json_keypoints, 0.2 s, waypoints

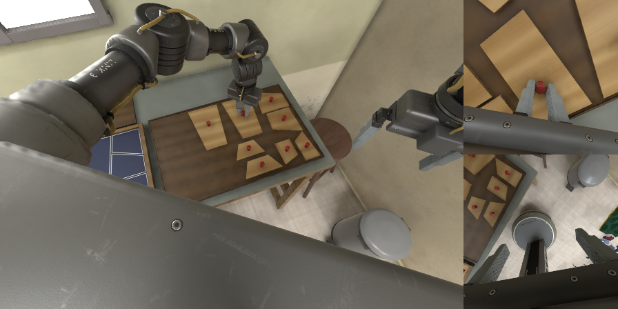R 370 -210 327, 0 1 -100, -8 -100 -1, 110. L 613 128 34, 0 0 -100, 15 99 0, 20. Base. Camera 111 19 667, 44 14 -89, 30 -96 0
{"right": {"points": [370.0, -210.6, 446.7, 375.3, -145.2, 327.0, 364.9, -274.8, 326.3]}, "left": {"points": [612.4, 128.4, 154.0, 615.6, 148.2, 34.0, 609.5, 108.6, 34.0]}, "base": [0.0, 0.0, 0.000]}

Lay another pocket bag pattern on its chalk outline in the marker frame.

{"right": {"points": [369.7, -210.7, 446.5, 375.0, -145.3, 326.9, 364.7, -274.9, 326.2]}, "left": {"points": [611.9, 128.4, 149.9, 614.2, 142.1, 29.9, 610.0, 114.8, 29.9]}, "base": [-0.2, 0.0, 0.000]}
